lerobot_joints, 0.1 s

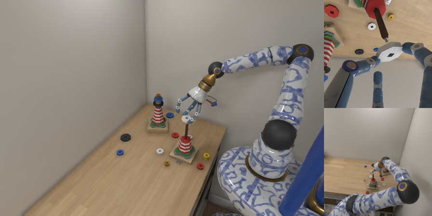R joints 85 51 93 126 -38 41 -70, 460 18 246, 29 45 -84, -17 89 42, 45, tips 0 -4 146, 47 27 147, -29 17 147. Torso joints 572. Base. Camera 2 738 843, 53 -64 -56, -76 -65 2
{"j1.pos": 85.0, "j2.pos": 50.9, "j3.pos": 93.5, "j4.pos": 126.2, "j5.pos": -38.1, "j6.pos": 41.3, "j7.pos": -69.6, "grip.pos": 32, "thumb_x.pos": 0.0, "thumb_y.pos": -4.0, "thumb_z.pos": 145.6, "index_x.pos": 46.6, "index_y.pos": 27.2, "index_z.pos": 147.4, "middle_x.pos": -29.1, "middle_y.pos": 16.6, "middle_z.pos": 146.6, "t1.pos": 572.4, "forward.pos": 0.0, "left.pos": 0.0, "turn_left.pos": 0.0}

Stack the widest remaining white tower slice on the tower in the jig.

{"j1.pos": 84.6, "j2.pos": 51.5, "j3.pos": 92.1, "j4.pos": 125.5, "j5.pos": -36.8, "j6.pos": 41.9, "j7.pos": -68.5, "grip.pos": 21, "thumb_x.pos": 0.0, "thumb_y.pos": -0.7, "thumb_z.pos": 143.8, "index_x.pos": 37.8, "index_y.pos": 21.3, "index_z.pos": 147.0, "middle_x.pos": -29.1, "middle_y.pos": 16.6, "middle_z.pos": 146.6, "t1.pos": 572.4, "forward.pos": 0.0, "left.pos": 0.0, "turn_left.pos": 0.0}
